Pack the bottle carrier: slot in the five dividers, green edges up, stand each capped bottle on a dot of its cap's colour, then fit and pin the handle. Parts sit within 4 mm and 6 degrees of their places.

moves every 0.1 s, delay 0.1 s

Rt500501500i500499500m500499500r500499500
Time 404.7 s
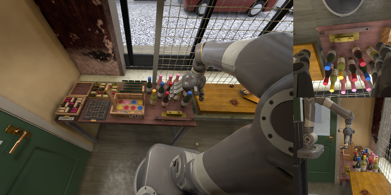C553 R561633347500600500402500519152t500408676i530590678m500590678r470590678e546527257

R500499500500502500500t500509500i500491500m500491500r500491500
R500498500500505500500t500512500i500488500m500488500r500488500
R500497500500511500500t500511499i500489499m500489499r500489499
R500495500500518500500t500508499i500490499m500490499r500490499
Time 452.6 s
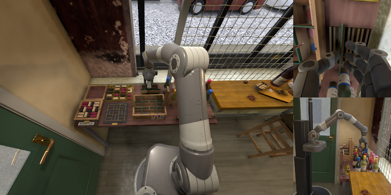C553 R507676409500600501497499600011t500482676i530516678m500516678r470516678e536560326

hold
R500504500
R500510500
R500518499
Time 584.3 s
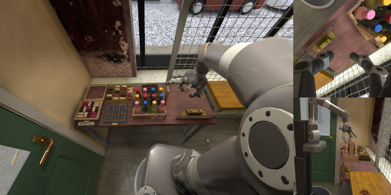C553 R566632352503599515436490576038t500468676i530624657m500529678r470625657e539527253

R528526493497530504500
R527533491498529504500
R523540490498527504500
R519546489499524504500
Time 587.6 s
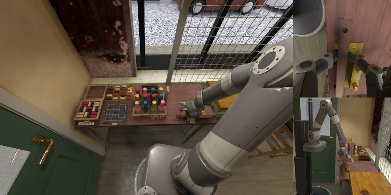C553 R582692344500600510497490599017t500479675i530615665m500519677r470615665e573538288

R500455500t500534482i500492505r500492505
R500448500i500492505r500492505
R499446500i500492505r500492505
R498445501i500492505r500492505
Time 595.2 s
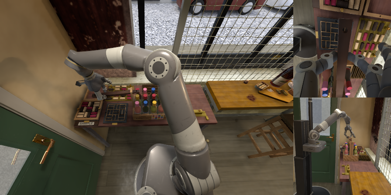C553 R432646363508599511492490599017t500479675i530594676m500519677r470599675e517559320

R519495505499503502500
R526496503500502502500
R532498503
R534499502
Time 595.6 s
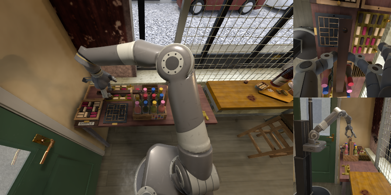C553 R443645365505599510495490599017t500479675i530594676m500519677r470599675e527554318

R533499502e527489494
R530499501499501500500
R527499501
R520500501500500501500
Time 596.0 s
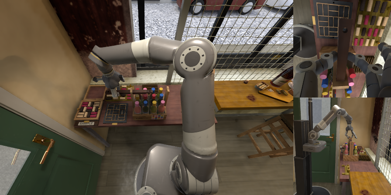C553 R456644366504599510496490599017t500479675i530594676m500519677r470599675e538549315

R512500500t500526488m500460477
R507500500t500509497m500485495
Rt500499500m500501500
R501500500t500498500m500502500
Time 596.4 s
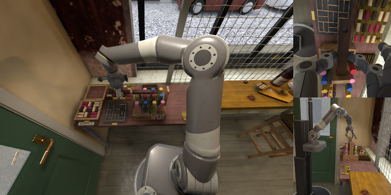C553 R460644366503599510496490599020t500478675i530594676m500521678r470599675e541548313

Rt500497500m500502500
Rt500496500m500503500
Rt500492500i500514493m500507500r500512492
Rt500494500i500517491r500515491
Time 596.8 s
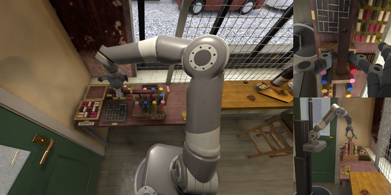C553 R460644366503599510496490599029t500473675i530598675m500525678r470602673e541548313

Ri500517490r500516490
R500499500i500516489r500513490
R500495500i500513490r500507494
R500489500i500509492r500508493
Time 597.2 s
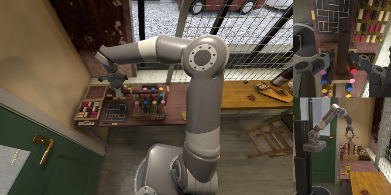C553 R460644366503599510496490599037t500469675i530619661m500530678r470617663e541548313

R501478500t500499500i500505496
R505470500r500508493
R517469500500500501500i500501499r500505496e513489485
R530474501
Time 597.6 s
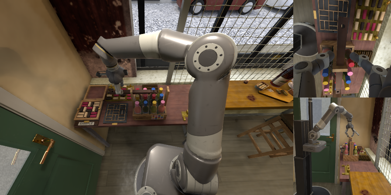C553 R463632366503599510496490599038t500469675i530625657m500530678r470624657e544544308

R542487502499501501500i500501499r500500499
R548501502499501501500i500503497
R549510502i500503497e527491479
R548512502499500501500i500504496r500501500
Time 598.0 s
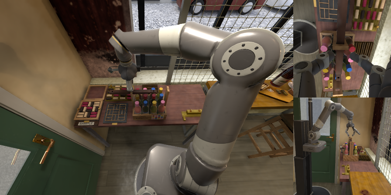C553 R483630367501599510497490599038t500468675i530621660m500530678r470624657e555538297

R543512502i500503497
R534510501
R523507501500501500500
R514504501i500503497
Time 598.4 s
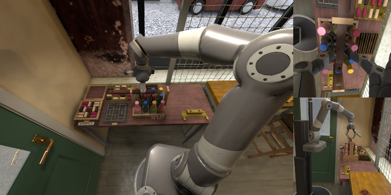C553 R498635368500600510497490599038t500468675i530620661m500530678r470625657e562536291

R507502500
hold
Ri500503497
hold
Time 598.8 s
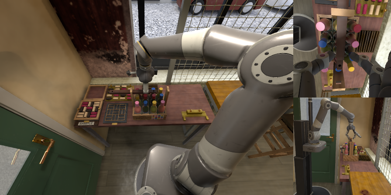C553 R500635368500600510497490599038t500468675i530618663m500530678r470625657e562536290

Ri500503497
R500503500i500507494
R500508500
R501514500i500508493
R501517500t500503500i500503497m500496500e505505510
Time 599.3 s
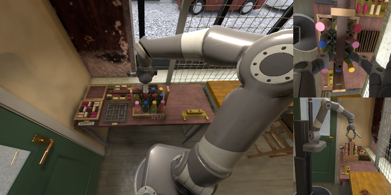C553 R500638368500600510497490600038t500468675i530623658m500530678r470625657e562536292

R500515500
R501510500t500504500m500496500
R500504499t500504500m500496500
R500501499m500496500
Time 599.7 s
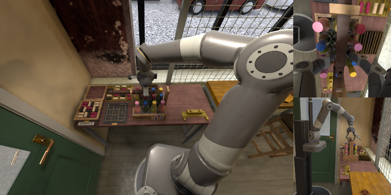C553 R500644367500600510497490600031t500472675i530625657m500526678r470625657e564538294

Rt500503500m500496500
Rt500503501m500496500
Rt500503501m500496500
Rt500504500m500495500
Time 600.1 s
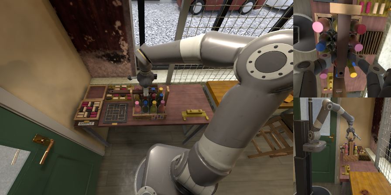C553 R500644367500600510497490599023t500475676i530625657m500521678r470625657e564538294

R501499500t500507498i500498501m500488496r500499500
R505500500t500520491i500493506m500469484r500496503
R511500500t500532483i500493506m500453470r500493506
R521500501t500535482i500492506m500451468r500493505
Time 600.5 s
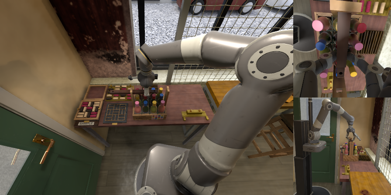C553 R503644367500600510497490599018t500477675i530620661m500518677r470617664e564537293

R528500501i500492506m500451468r500494504
R529500500i500492506r500496503
R525500500i500492505r500499501
R518500500i500492505
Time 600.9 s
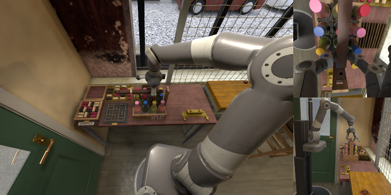C553 R515644368500600510497490599017t500478675i530610668m500518677r470608670e568536287

R512500500500500500500i500492505e506500495
R509500500i500492505e506501497
R507500500i500491504r500499500
R504500500
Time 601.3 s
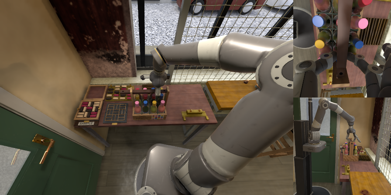C553 R519644368500599510497490599017t500478675i530600674m500518677r470608670e570536285

Ri500495502
Rr500495503
Rt500534482r500493504
R501499500
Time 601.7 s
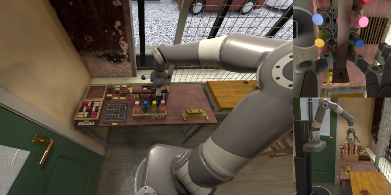C553 R519644368500600510497490599017t500478675i530595676m500518677r470603673e570536285

R505499500
R510500500r500497501
R513500501
R515500501m500450468r500497501
